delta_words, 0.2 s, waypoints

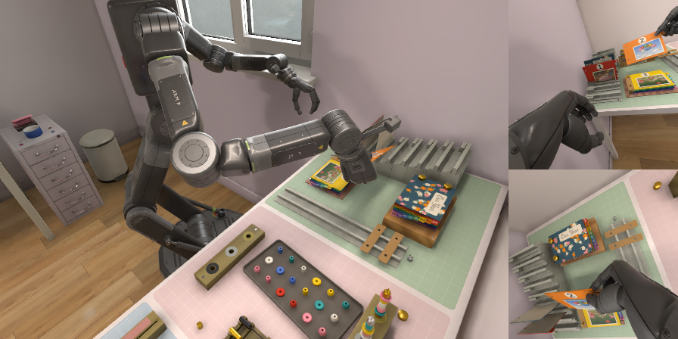R 275 481 637, 40 43 81, 25 80 -55, 0, tips 15 40 124, 17 52 125, 7 45 63, -10 42 56, -22 42 51. L 170 528 1061, 5 93 -37, -94 18 30, 31, tips 15 -24 124, 21 -70 125, 4 -69 125, -12 -70 122, -28 -72 109. Base. Camera 644, -4 60 80, 100 7 0

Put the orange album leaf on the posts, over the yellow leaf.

R left 30 down 15 away 23 tipaway 9 cw 2 tipleft 13 open 1t502510497i502490496m500500500r500500500l501499500 L right 0i500500500m500500500l500500500 B500500500
